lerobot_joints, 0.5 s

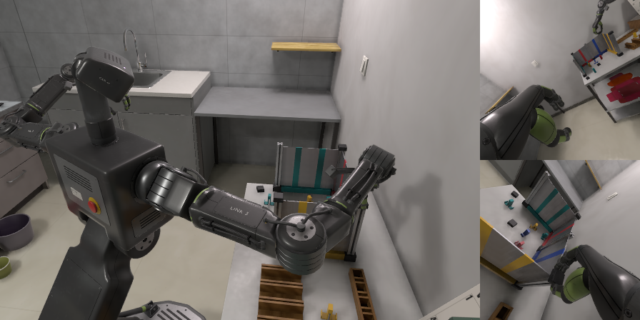R joints 45 89 -33 84 102 -65 -41, 451 -555 235, 10 -18 -98, 87 49 0, 26, tips 14 25 124, 24 66 125, 7 66 125, -10 43 56, -22 42 51. L joints 122 104 -92 102 131 -80 -44, 340 424 337, 22 -26 -94, -60 72 -35, 44, tips 15 -17 124, 23 -76 125, 6 -76 125, -10 -40 66, -21 -39 60. Torso joints 391. Base. Camera -341 -692 793, 70 51 -50, 59 -81 0
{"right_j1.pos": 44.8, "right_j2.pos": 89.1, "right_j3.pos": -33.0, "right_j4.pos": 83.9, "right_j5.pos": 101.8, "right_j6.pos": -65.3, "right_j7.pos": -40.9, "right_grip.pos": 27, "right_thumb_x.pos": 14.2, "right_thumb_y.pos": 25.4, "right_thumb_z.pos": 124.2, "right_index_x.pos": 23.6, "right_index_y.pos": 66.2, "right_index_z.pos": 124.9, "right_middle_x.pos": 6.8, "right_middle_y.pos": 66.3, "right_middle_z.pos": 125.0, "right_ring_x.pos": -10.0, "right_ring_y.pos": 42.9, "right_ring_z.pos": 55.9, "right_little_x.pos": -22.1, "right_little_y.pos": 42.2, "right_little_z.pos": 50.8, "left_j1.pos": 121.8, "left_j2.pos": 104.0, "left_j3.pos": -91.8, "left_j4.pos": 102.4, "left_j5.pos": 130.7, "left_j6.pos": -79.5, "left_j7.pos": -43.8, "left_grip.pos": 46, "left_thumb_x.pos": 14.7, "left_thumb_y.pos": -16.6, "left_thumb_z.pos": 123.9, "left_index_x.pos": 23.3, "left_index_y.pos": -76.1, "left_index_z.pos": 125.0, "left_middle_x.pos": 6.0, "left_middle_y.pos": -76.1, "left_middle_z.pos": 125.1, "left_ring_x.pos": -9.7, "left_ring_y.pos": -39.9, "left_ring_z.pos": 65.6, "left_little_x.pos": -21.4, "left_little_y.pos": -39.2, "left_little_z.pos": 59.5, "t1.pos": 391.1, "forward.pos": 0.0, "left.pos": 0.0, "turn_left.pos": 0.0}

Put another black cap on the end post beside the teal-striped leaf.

{"right_j1.pos": 49.9, "right_j2.pos": 86.1, "right_j3.pos": -29.0, "right_j4.pos": 82.2, "right_j5.pos": 97.6, "right_j6.pos": -73.9, "right_j7.pos": -39.3, "right_grip.pos": 48, "right_thumb_x.pos": 15.1, "right_thumb_y.pos": 16.3, "right_thumb_z.pos": 124.3, "right_index_x.pos": 23.7, "right_index_y.pos": 76.6, "right_index_z.pos": 125.0, "right_middle_x.pos": 6.1, "right_middle_y.pos": 76.8, "right_middle_z.pos": 125.0, "right_ring_x.pos": -10.0, "right_ring_y.pos": 40.5, "right_ring_z.pos": 63.5, "right_little_x.pos": -21.9, "right_little_y.pos": 40.8, "right_little_z.pos": 55.3, "left_j1.pos": 121.8, "left_j2.pos": 104.0, "left_j3.pos": -91.8, "left_j4.pos": 102.4, "left_j5.pos": 130.7, "left_j6.pos": -79.5, "left_j7.pos": -43.8, "left_grip.pos": 47, "left_thumb_x.pos": 14.9, "left_thumb_y.pos": -16.3, "left_thumb_z.pos": 123.9, "left_index_x.pos": 23.3, "left_index_y.pos": -76.1, "left_index_z.pos": 124.8, "left_middle_x.pos": 6.0, "left_middle_y.pos": -76.0, "left_middle_z.pos": 125.1, "left_ring_x.pos": -9.8, "left_ring_y.pos": -39.9, "left_ring_z.pos": 65.2, "left_little_x.pos": -21.3, "left_little_y.pos": -39.2, "left_little_z.pos": 59.6, "t1.pos": 391.2, "forward.pos": 0.0, "left.pos": 0.0, "turn_left.pos": 0.0}
